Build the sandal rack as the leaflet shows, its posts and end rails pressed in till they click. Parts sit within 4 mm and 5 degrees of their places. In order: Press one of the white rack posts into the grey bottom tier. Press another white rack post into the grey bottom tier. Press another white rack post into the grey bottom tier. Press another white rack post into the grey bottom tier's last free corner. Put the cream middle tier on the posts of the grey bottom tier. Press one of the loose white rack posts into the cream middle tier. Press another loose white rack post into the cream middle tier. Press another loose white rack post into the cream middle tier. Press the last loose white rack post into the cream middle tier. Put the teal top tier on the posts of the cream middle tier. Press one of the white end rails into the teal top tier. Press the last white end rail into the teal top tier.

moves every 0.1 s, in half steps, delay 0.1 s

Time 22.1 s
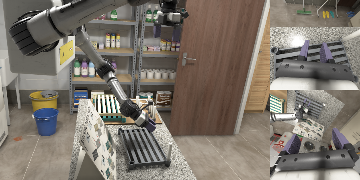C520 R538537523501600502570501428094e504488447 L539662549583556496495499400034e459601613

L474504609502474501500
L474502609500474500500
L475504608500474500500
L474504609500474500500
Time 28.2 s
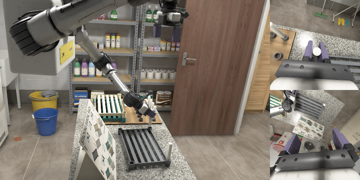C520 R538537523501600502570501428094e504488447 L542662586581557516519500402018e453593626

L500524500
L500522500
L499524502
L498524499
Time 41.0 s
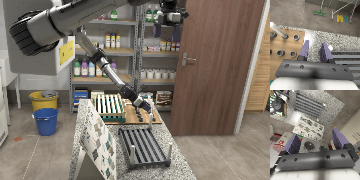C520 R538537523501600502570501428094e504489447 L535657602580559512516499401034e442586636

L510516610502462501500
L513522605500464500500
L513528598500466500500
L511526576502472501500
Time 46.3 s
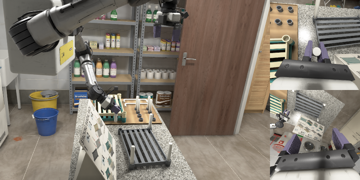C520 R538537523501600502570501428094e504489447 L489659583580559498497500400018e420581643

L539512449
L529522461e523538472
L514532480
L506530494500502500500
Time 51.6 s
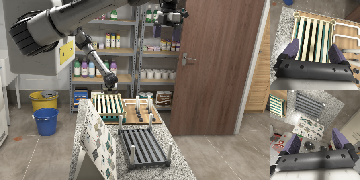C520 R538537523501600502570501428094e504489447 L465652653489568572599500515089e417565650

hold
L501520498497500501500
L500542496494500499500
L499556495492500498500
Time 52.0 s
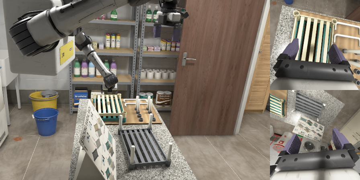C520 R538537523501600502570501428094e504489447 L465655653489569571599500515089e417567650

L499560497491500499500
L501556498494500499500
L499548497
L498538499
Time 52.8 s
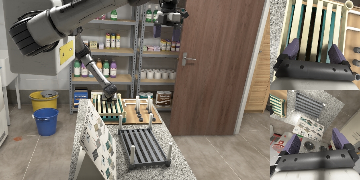C520 R538537523501600502570501428094e504489447 L465674652489573568599500516089e416581642

hold
hold
L500500500500500500460
L500500500500500500460
L500500500500500500460
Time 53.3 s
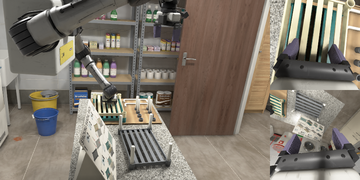C520 R538537523501600502570501428094e504489447 L465675652490573568599500515089e416582642

L500500500500500500460
L500500500500500500490
L500500500500500500490
L500500500500500500490
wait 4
L500474500
L505448499
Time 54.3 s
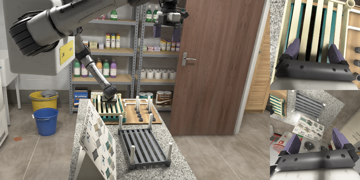C520 R538537523501600502570501428094e504489447 L465674652489573567599500516083e416582642

L529426494
L555418481500498500500
L572420468
L577430459500498500500
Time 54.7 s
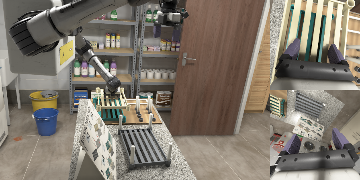C520 R538537523501600502570501428094e504489447 L472659649489573567599500516083e418575646

L581444448
L583456440
L582468430500498500500
L579476423
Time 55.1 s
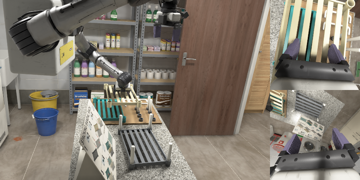C520 R538537523501600502570501428094e504489448 L489648638488573567599500517083e426580643

L577484420
L573490418
L571494414500498500500
L564494410e579526444
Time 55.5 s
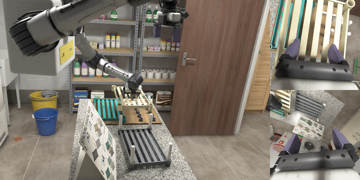C520 R538537523501600502570501428094e504489448 L506645621487573567598500518083e440592632

L555494409e594486469
L546494416e603460481
L539496412498498499500e605454475
L534498402e600460459
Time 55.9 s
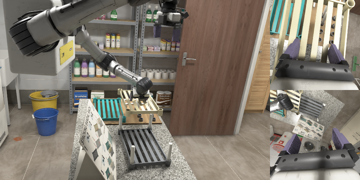C520 R538537523501600502570501428094e504489448 L517644602487573568598500519083e460592623

L531498395e594468446
L524500391e584476435
L518500390500498500500e575482426
L516500389e567486421
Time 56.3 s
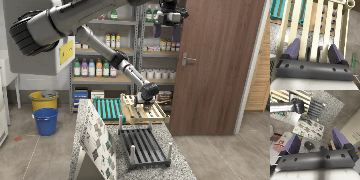C520 R538537523501600502570501428094e504489448 L523644579487573567598500520083e480585612

L511500389e560490417
L506498386497498501500e556486412
L498500392e550480413
L491504400e545476415
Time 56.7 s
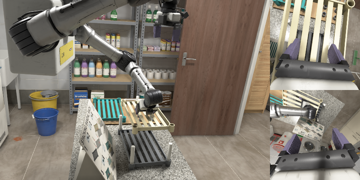C520 R538537523501600502570501428094e504489448 L525644556485573567598500522083e493582594

L487518427500500500500e533482431
L491532460e519490451
L498530487e507498472
L500514496e503498488
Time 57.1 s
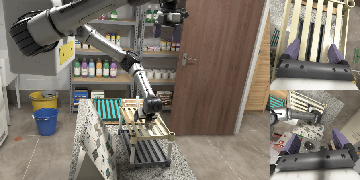C520 R538537523501600502570501428094e504489447 L523649543485573567598500522083e500579580

hold
hold
L502500501
L503504502
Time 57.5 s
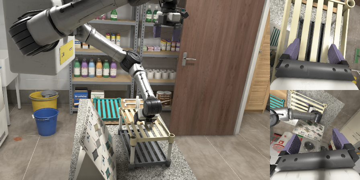C520 R538537523501600502570501428094e504488447 L523650542485573566598500522083e501578578

L502510504501500498500e506494494
L501516503e506494490
L502516501e504498489
L500518500e502502489
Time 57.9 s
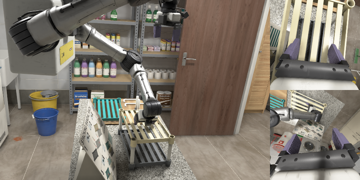C520 R538537523501600502570501428094e504489447 L523652543486573567598499522083e501578577

L500518500
L500518500
L501516498
L501510498
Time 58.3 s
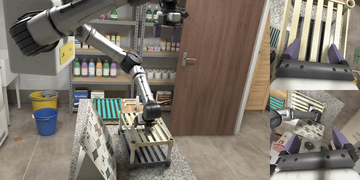C520 R538537523501600502570501428094e504489447 L523657543485573567598499522083e501579575

L500504500500500500500
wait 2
L500502500
L500500500500500500514
L500500500500500500505
hold
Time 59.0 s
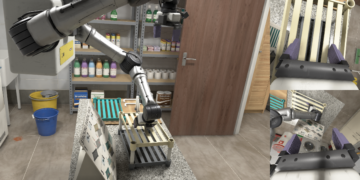C520 R538537523501600502570501428094e504489447 L523657543485573567598499522083e501580575

hold
L500496500
L502476501
L503456506500502500460e514468520
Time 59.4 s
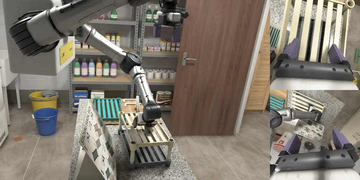C520 R538537523501600502570501428094e504489447 L523656543485573567598500522088e501579575

L509448536503510499460e516454540
L514452568505518499460e511452562
L513466593505522499463e502454577
L513478602505526499500
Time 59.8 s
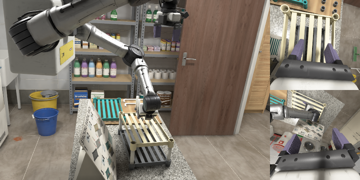C520 R538537523501600502570501428094e504489447 L525646553492571570599498513057e503571583

L509486604507528500500
L503490603508528498500
L497494605506528497500
L493498604506528497500
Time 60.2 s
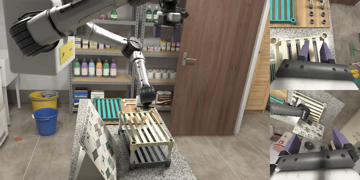C520 R538537523501600502570501428094e504489447 L527643575508568573600497492034e501563600

L490500605507528500500e468468572
L486500603507528500500e464468569
L483498601506528497500e443484583
L477500600506526497500e419504592
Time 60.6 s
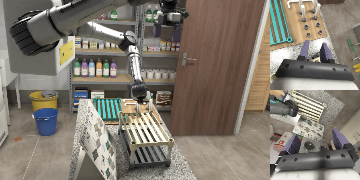C520 R538537523501600502570501428094e504488447 L524643597524564573596497471034e493557616

L474502601505526499500e406510591
L477506600505528499500e405504581
L476520597506528497500e416506562
L479534592506526497500e427508546
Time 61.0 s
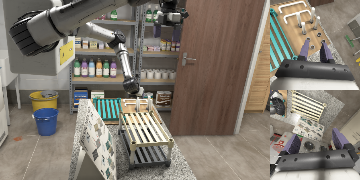C520 R538537523501600502570501428094e504489447 L519644618539561569588497453034e475557635

L483548585506528497500e440514532
L487558578508532498500
L490566568508532498500e468526507
L494564559506528497500e471534502
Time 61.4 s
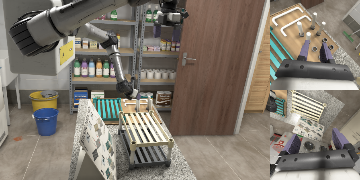C520 R538537523501600502570501428094e504489447 L515655636554556562576499435034e462560642

L493552544504520498500
L495538529501512498500
L500520512500506500500
L501508503500502500500
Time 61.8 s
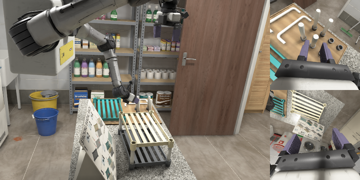C520 R538537523501600502570501428094e504489447 L514665644563554556566500425034e458566642

hold
hold
L513510510500500500494
L526520520
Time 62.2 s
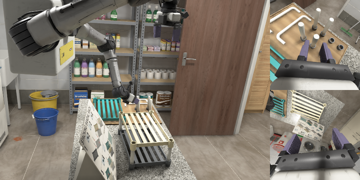C520 R538537523501600502570501428094e504489447 L514665645563554556566500425034e458566641

L532526525
L531526527500500500504
L527524525
L523520520
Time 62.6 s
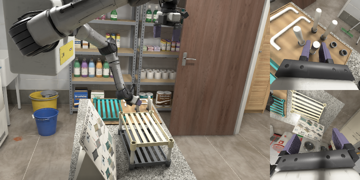C520 R538537523501600502570501428094e504489448 L521671650564554556566500425028e461570638

L512512511
hold
hold
L500498500500500500472
hold
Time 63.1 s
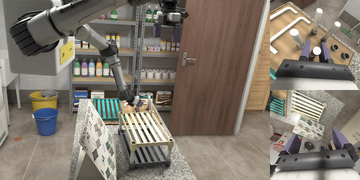C520 R538537523501600502570501428094e504489447 L523673652563554556566500425028e463573636

hold
hold
hold
hold
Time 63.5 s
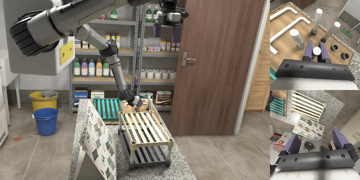C520 R538537523501600502570501428094e504489447 L523673652563554556566500425018e463573636

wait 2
L500476500
L502450497
L504426486500506500500e484442535
L506414466500514500500e478434538
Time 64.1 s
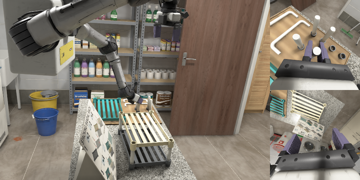C520 R538537523501600502570501428094e504489447 L524666652564554555566500425018e461569639

L508412449500520500500e473440535
L512416435500524500500e471448530
L515422423498528499500e478456522
L515430418498530499500
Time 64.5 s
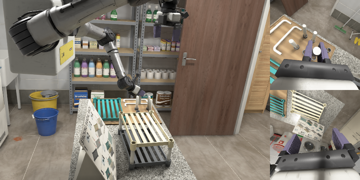C520 R538537523501600502570501428094e504489447 L525647640571554545553500415018e456556646

L515440410500528500500
L515450402500526500500
L516462396500526500500
L516474393500526500500e530500488
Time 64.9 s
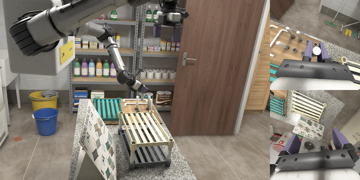C520 R538537523501600502570501428094e504489447 L528635620579554530536500407018e454550648

L517482392500526500500e542506480
L517488392500526500500e546508476
L515492391500524500500e549514471
L515492391498524499500e551514467
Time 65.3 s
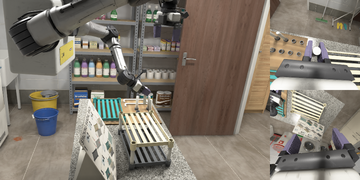C520 R538537523501600502570501428094e504489448 L532631597583554515517500402018e462551644

L513494390498524499500e554516462
L513496390500526500500
L516500389500526500500
L515500391500524500500
